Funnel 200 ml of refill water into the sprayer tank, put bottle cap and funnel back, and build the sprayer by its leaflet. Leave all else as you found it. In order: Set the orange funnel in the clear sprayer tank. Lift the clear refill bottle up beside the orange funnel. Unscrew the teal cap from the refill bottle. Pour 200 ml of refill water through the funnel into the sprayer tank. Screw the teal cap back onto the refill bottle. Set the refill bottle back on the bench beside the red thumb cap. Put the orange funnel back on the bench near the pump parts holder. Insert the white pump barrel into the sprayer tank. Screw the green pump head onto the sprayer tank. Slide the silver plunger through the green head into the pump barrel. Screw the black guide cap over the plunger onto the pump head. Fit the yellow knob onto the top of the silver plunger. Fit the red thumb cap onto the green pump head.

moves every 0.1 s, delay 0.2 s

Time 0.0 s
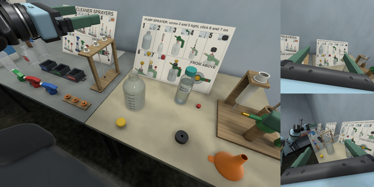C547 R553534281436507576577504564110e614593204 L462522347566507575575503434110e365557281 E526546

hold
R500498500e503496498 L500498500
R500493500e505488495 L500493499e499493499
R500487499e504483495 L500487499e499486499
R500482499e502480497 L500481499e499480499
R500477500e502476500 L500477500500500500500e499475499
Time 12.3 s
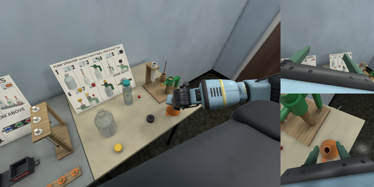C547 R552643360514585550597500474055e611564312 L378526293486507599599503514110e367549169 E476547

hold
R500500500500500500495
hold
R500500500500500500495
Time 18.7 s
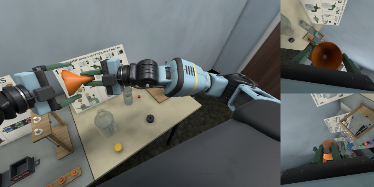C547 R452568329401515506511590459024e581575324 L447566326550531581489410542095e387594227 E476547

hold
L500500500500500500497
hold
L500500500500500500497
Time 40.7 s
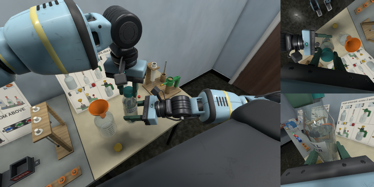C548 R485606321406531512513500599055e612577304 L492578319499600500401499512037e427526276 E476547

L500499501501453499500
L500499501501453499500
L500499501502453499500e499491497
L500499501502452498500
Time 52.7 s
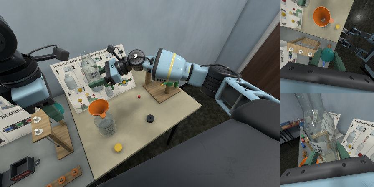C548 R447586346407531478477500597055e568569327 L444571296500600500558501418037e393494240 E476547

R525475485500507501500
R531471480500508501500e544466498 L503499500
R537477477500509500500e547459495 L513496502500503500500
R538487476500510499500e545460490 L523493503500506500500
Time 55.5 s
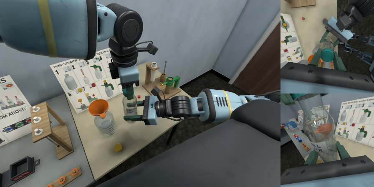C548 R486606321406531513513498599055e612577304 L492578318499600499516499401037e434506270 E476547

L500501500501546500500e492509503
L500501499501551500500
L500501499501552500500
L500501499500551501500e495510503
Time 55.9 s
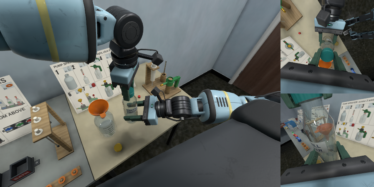C548 R486606321406531513513499599055e612577304 L492578318499600500453499412037e431510272 E476547

L500501499500551501500
R500499500 L500502499500552500500e494509502
L500503499499552500500
L500501499500552501500
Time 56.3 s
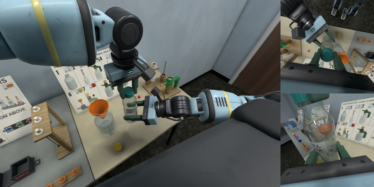C548 R485607321406531513513499599055e612577304 L492579319499600500404500472037e429515274 E476547

L500502498500552501500e495510502
L499503498499552501500
L499502499499552501500e497509502
L499502499499552501500
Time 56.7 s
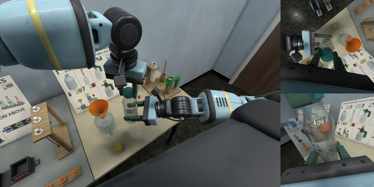C548 R486606321406531512513499599055e612577304 L492579318500600501413499549037e427519274 E476547

L499502499499552502500
L499503499499551502500e501507502
L499503499499551502500
L499503499499552502500
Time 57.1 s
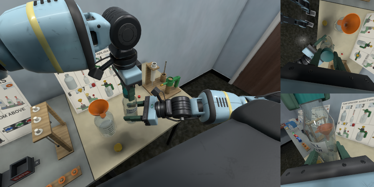C548 R486606321406531512513499599055e612577304 L492578319501600501473500596037e426523275 E476547

L499504499499552502500e501507502
L499503499500552502500e501505502
L499503499500552503500
L499503499500552503500e502505502
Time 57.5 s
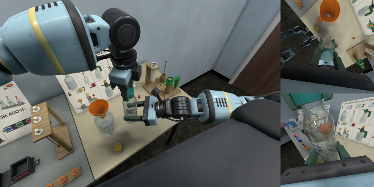C548 R485607321406530512513499599055e612578304 L492579319501600500550499587037e426526276 E476547

L499503499500552502500
L499503499500552502500
L500503500500552503500e502503500
L500503500500552503500
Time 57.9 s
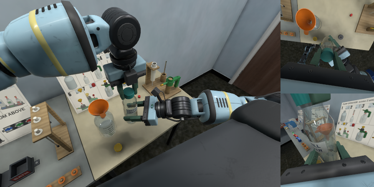C547 R486606322406531513513499599055e612578305 L492578320501600500597499525037e426529278 E476547

L500503499501550502500
L499504499501543502500
L499503499500533502500e501501500
L500503500500518501500
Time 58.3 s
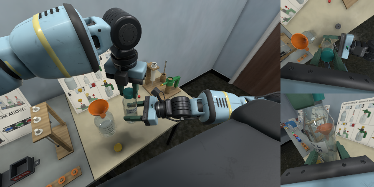C548 R485606321406531513513498599055e612578304 L492579319501600500588499453037e426531277 E476547

L500503500501506501500
hold
hold
L499503499500499501513
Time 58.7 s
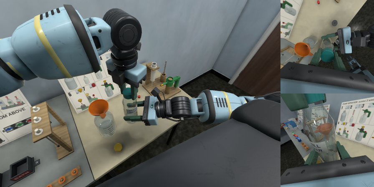C548 R486607321406531513513498599055e612578304 L492579319501600499579499439037e426531277 E476547

hold
L500501500501500501500
hold
L501500500500498500500
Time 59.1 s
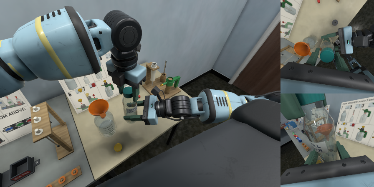C548 R485606321406531512513500599055e612577304 L492580319500600499580500439050e426531277 E476547

L500499500500488500500
L500498500500476500500
L500497499501464500500e499494499
L500499499501457499500
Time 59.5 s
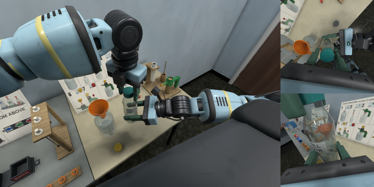C548 R486606321406531512513500599055e612577304 L492579319499600500589500455050e427531277 E476547

L499499499500454499500e499495499
L500499500500453499500
L500499500500453500500
L500501500500453500500e501494499
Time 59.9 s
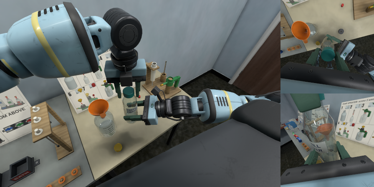C547 R486607321406531511512500599055e612577306 L492579319500600500595500532050e426529276 E476547

L500500500500453499500
L500499500500453499500
L500499500500453499500e501493499
L500500500500454500500
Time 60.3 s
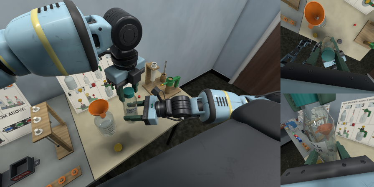C548 R486606321406531512513500599055e612577304 L492578318500600500558500581050e426527276 E476547

L500500500500454500500
L500500500500454499500e500493498
L500501500500461499500
L500501500500470500460
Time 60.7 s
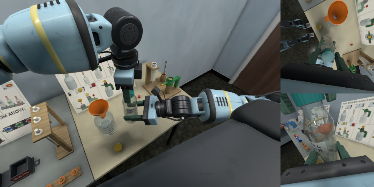C547 R486606321406531511512500599055e612577306 L492579319500600500483500599050e427524275 E476547

L500502500500484500460
L500500500500495500460
L500500499500499500490
L500500499500502500490
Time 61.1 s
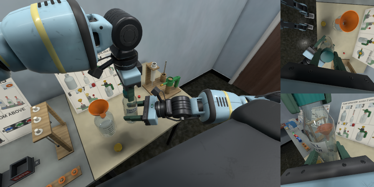C548 R486606321406531512513500599055e612577304 L492579319499600500464500593038e427523275 E476547

L500500499500511500490
L501501499500521500500
L500501499499533500500e500503501
L500502499499543501500
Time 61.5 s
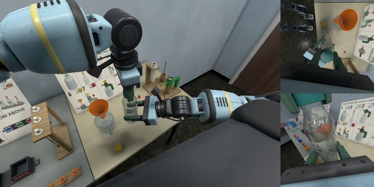C548 R486606321406531512513499599055e612577304 L492579319499600500478499598038e427524275 E476547

L500502499499547501500
L500502499499547501500
L500502499499547501500e500505501
L500502498499548501500
